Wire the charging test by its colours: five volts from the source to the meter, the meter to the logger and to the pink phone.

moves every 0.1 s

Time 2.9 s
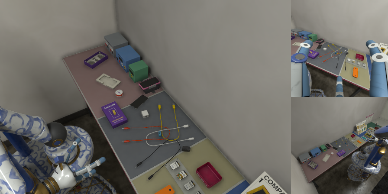C547 R449691358565518574565537433142t500418647i571541647m429541647e366640369

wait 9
R500499500
R500495500t500506500i495497500m505497500
R500491500t500512500i490494500m510494500
Ri490494500m510494500
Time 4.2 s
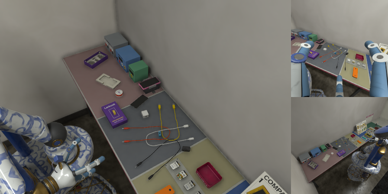C547 R449689358565518574565537433136t500424647i566538647m434538647e366639370

Rt500509499i491495499m509495499
Rt500506500i491495500m509495500
Rt500506500i490495500m510495500
Rt500506500i490494500m510494500
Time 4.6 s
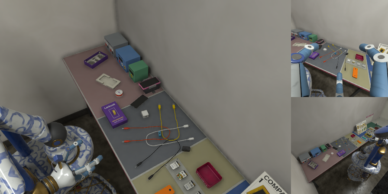C547 R449689358565518574565537433112t500434647i554531647m446531647e366639370

Rt500507500i490494500m510494500
Rt500507500i490494500m510494500
Rt500508500i490494500m510494500 B504505493
Rt500508500i490494496m510494496 B512515481
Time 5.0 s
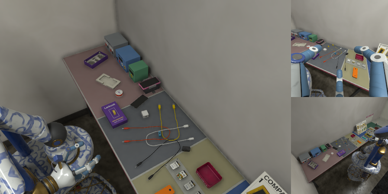C547 R449689358566518573564537433088t500443647i543525647m457525647e366639371

R500499503t500509500i490494492m510494492 B522526467
Rt500509500i490494489m510494489 B530535456
Rt500509499i490494489m510494489 B535541447
Rt500511494i490494493m510494493 B537544443
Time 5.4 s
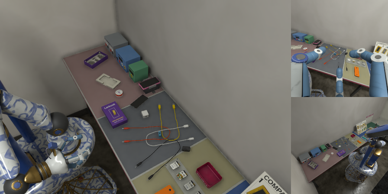C547 R442689370574518564556537426061t500454647i530517636m470517636e362639392

Rt500512489i491495496m509495496 B538545441
Rt500512488i493496499m507496499 B536542446
Rt500511491 B531536454
Rt500509496 B523527464
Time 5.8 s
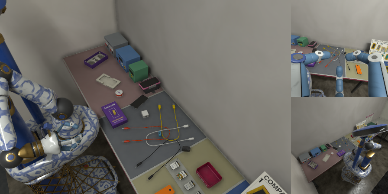C547 R436689385584518551543537417037t500468634i521512633m479512633e360639421

Rt500507499 B514517477
Rt500505500 B506507491
Rt500494502i498499499m502499499
Rt500503500i499500500m501500500
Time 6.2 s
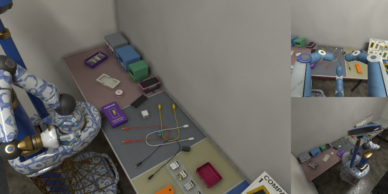C547 R434689389586518548539537416032t500474634i520511633m480511633e360639428

Rt500503499
hold
hold
hold
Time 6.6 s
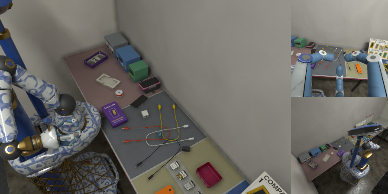C547 R434689389586518548539537416029t500477633i519511633m481511633e360639427

R501500500
R504502501497499502500
R509504503493497505500e507496503
R516507504489496508500e511494504
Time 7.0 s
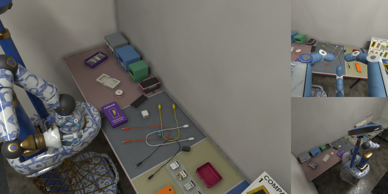C547 R437691390583526549540533414029t500477633i519511633m481511633e362638428

R521511505485494511500e517491505
R526515506481492513500e523489506
R530518506477489515500e527488508
R533521506474487516500e531488509
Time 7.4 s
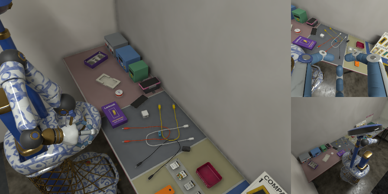C547 R449699392568557547548514413029t500477633i519511633m481511633e371633430

R535524505471485516500e535489510
R538527505468481516500e538490510
R541527505467478515500e540492510
R545528506467475512500e541494509
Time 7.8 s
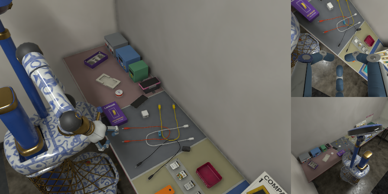C547 R465712394539588528572489431029t500477633i519511633m481511633e388629435

R549529510468473510500e541496508
R552530515470470508500e542499508
R553529522473468505500
R553530530477467502500
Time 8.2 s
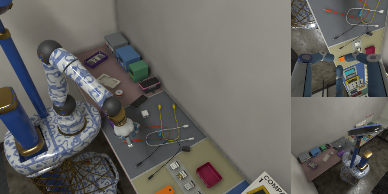C547 R487726402523597501595478480029t500477633i519511633m481511633e408628438

R551530537481467499500e535505504
R548529543485468498500e531506501
R541527546489470497500e528507501
R535524548493473496500e524507501
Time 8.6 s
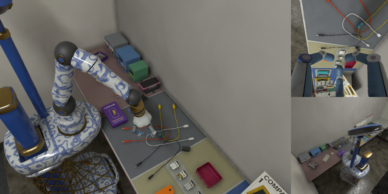C547 R506739421527596493592477530029t500477633i519511633m481511633e423631440

R528520546496476495500e520506500
R521515539498481496500e515505500
R514511532499486497500e511505500
R509507522500491497500
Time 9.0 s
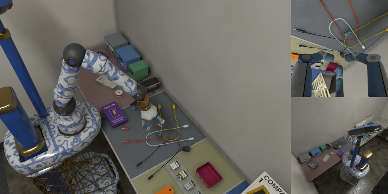C547 R514745437533594497580474554029t500477633i519511633m481511633e430634441

R504503511501495498500
hold
hold
hold
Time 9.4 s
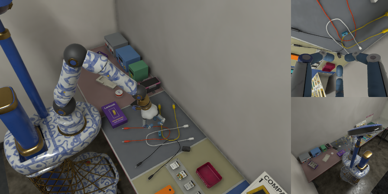C547 R515745439534594499578472556029t500477633i519511633m481511633e431634440

hold
R513505507
R527510515500500501500
R538515522501500502500
